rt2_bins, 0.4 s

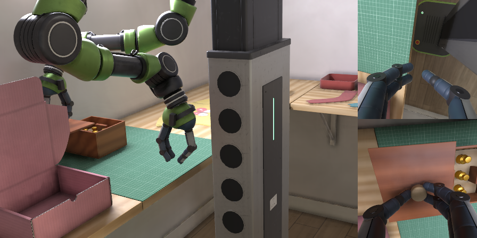R 491 133 147, 0 -7 -100, 1 -100 7, 17, tips 0 -17 144, 12 18 146, -12 16 146. L 43 137 98, 17 1 -99, -98 -7 -17, 16, tips 0 17 146, 12 -16 147, -12 -16 147. Base. Camera -636 1081 551, 55 -78 -29, -83 -56 -6

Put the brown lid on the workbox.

0 124 77 121 128 128 128 250 128 128 128 128 128 128 128 128 128 128 128 128 128 128 128 223 128 128 128 128 128 128 128 128 128 128 128 128
